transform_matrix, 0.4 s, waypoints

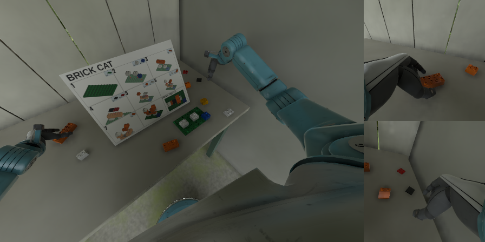R 660 -421 92, 11 18 -98, 83 -55 -1, 34, tips 15 13 124, 15 81 126, 6 43 74. L 652 330 24, 54 -42 -73, -62 -79 0, 33, tips 15 -14 124, 15 -80 125, 6 -43 74. Base. Camera 184 -31 486, 53 -25 -81, -43 -90 0
right matrix: 0.542 0.833 0.114 0.660 0.813 -0.554 0.182 -0.421 0.214 -0.006 -0.977 0.092; gripper: 0.034; thumb: 0.015 0.013 0.124; index: 0.015 0.081 0.126; middle: 0.006 0.043 0.074
left matrix: 0.568 -0.619 0.542 0.652 -0.451 -0.786 -0.423 0.330 0.688 -0.004 -0.726 0.024; gripper: 0.033; thumb: 0.015 -0.014 0.124; index: 0.015 -0.080 0.125; middle: 0.006 -0.043 0.074
base: 0.000 0.000 0.000

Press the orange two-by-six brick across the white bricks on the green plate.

right index: 0.015 0.080 0.126
left matrix: 0.568 -0.618 0.543 0.652 -0.450 -0.786 -0.424 0.329 0.689 -0.004 -0.725 0.020; thumb: 0.015 -0.015 0.124; index: 0.015 -0.079 0.125
